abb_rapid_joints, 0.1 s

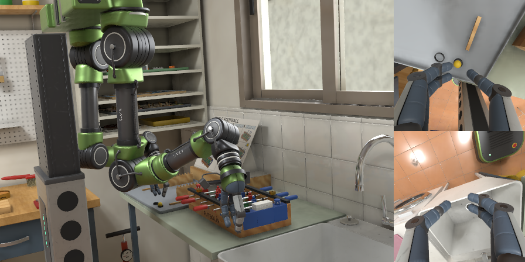R joints 58 -11 128 -27 -87 -141, 217 -535 198, 0 0 -100, 24 97 0, 31, tips 0 -24 145, 12 24 146, -12 24 146. L joints 32 -13 109 40 -105 80, 350 307 70, 1 0 -100, 26 -97 1, 26, tips 0 23 146, 12 -21 146, -12 -21 146. Torso joints 790. Base. Camera -342 -1465 589, 45 88 -13, 89 -46 -7
T_ROB_R: MoveAbsJ [58.2,-10.7,128.3,-27.2,-87.2,-140.5], vmax, fine, tool0;
T_ROB_R: g_MoveTo 31.1;
T_ROB_R: Set_thumb [0.0,-24.4,145.1];
T_ROB_R: Set_index [11.5,23.9,146.3];
T_ROB_R: Set_middle [-11.5,23.7,146.3];
T_ROB_L: MoveAbsJ [32.0,-13.4,108.8,39.9,-104.9,80.1], vmax, fine, tool0;
T_ROB_L: g_MoveTo 26.4;
T_ROB_L: Set_thumb [0.0,22.6,145.8];
T_ROB_L: Set_index [11.5,-21.0,146.4];
T_ROB_L: Set_middle [-11.5,-20.8,146.3];
Set_torso [789.7];
Set_base [0.0,0.0,0.0];

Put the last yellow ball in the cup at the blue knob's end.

T_ROB_R: g_MoveTo 31.5;
T_ROB_R: Set_thumb [0.0,-24.7,145.2];
T_ROB_R: Set_index [11.5,24.2,146.2];
T_ROB_R: Set_middle [-11.5,23.1,146.6];
T_ROB_L: MoveAbsJ [32.4,-13.6,107.1,39.3,-103.7,78.6], vmax, fine, tool0;
T_ROB_L: g_MoveTo 26.2;
T_ROB_L: Set_thumb [0.0,21.9,145.4];
T_ROB_L: Set_index [11.5,-21.1,146.4];
T_ROB_L: Set_middle [-11.5,-20.8,146.5];
Set_base [0.1,-0.1,0.0];
